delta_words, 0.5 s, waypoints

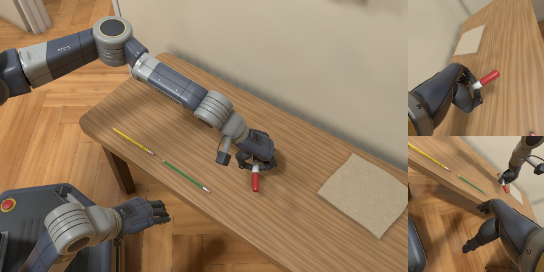R -168 781 325, 0 100 1, 73 0 68, 96, tips 15 -12 123, 21 106 124, 4 106 125, -13 107 122, -28 104 102. L 122 788 483, -1 100 1, -100 -1 9, 4, tips 18 -33 106, 18 -59 108, 6 -45 63, -10 -42 56, -22 -42 51. Camera 831, -1 80 60, 100 2 0

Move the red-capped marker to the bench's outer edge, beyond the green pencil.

R right 0 L left 18 near 70 ccw 38 tipright 1 close 4t500495498i501507497m500501500r500500500l501501501
